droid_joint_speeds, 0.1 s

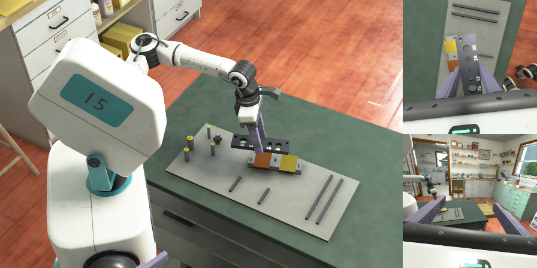R joints -4 52 112 142 -41 94 23, 192 -297 466, 84 54 -7, 53 -84 -8, 128. L joints 110 61 -104 103 -84 79 18, 498 302 175, 19 -8 -98, -39 -92 0, 50. Torso joints 347. Base. Camera 161 -837 1363, 10 71 -70, 98 -19 -5

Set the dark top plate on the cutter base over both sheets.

[0.00, 0.01, 0.01, 0.00, 0.00, 0.00, 0.01, 0.00, -0.15, -0.23, 0.24, -0.37, -0.18, 0.24, 1.09, 0.68, -0.002, 0.000, 0.000, 0.00]
